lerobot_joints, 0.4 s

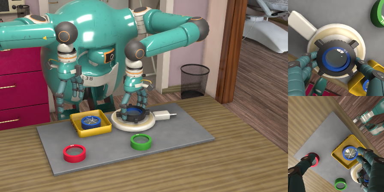R joints 107 74 -64 112 102 -97 -73, 463 -202 137, -1 0 -100, -74 67 0, 102, tips 0 -60 146, 12 59 147, -12 59 147. L joints 115 46 -81 104 -84 83 23, 462 32 53, -1 0 -100, 52 -86 0, 83, tips 0 52 145, 12 -49 146, -12 -48 146. Torso joints 398. Base. Camera 1617 -474 719, -82 39 -43, 41 91 3
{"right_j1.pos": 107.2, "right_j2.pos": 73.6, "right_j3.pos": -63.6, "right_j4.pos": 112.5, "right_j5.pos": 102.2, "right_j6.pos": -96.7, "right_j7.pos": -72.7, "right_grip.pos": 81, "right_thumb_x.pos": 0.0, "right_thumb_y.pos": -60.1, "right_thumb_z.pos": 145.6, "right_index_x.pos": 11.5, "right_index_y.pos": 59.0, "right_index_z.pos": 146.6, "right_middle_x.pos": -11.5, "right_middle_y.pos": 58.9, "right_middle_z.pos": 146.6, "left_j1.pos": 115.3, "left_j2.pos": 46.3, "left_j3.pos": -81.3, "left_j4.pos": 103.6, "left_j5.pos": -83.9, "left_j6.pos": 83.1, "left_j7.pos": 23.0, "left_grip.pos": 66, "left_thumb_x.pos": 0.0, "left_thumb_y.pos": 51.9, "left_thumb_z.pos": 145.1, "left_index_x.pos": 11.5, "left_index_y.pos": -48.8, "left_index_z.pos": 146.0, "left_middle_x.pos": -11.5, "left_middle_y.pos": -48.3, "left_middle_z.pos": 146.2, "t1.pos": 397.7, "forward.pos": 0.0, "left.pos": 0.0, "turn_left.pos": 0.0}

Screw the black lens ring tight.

{"right_j1.pos": 107.2, "right_j2.pos": 73.6, "right_j3.pos": -63.7, "right_j4.pos": 112.4, "right_j5.pos": 102.1, "right_j6.pos": -96.7, "right_j7.pos": -72.8, "right_grip.pos": 82, "right_thumb_x.pos": 0.0, "right_thumb_y.pos": -60.4, "right_thumb_z.pos": 145.5, "right_index_x.pos": 11.5, "right_index_y.pos": 59.4, "right_index_z.pos": 146.6, "right_middle_x.pos": -11.5, "right_middle_y.pos": 59.3, "right_middle_z.pos": 146.6, "left_j1.pos": 115.1, "left_j2.pos": 46.4, "left_j3.pos": -81.4, "left_j4.pos": 103.4, "left_j5.pos": -84.1, "left_j6.pos": 83.0, "left_j7.pos": 22.0, "left_grip.pos": 71, "left_thumb_x.pos": 0.0, "left_thumb_y.pos": 56.1, "left_thumb_z.pos": 145.1, "left_index_x.pos": 11.5, "left_index_y.pos": -52.9, "left_index_z.pos": 146.1, "left_middle_x.pos": -11.5, "left_middle_y.pos": -52.3, "left_middle_z.pos": 146.3, "t1.pos": 397.9, "forward.pos": -0.2, "left.pos": -0.1, "turn_left.pos": 0.0}
